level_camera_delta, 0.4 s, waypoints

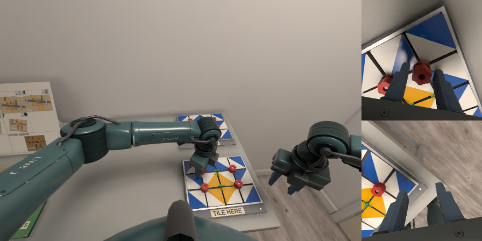R 300 453 211, -1 100 1, 86 1 -52, 42. L 78 523 302, 1 100 -1, 56 0 83, 35. Base. Head 0 42. Camera 572, 0 67 74, 100 0 0

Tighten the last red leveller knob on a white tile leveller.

R500500500 L500500500500501500465 B500500500 E500500
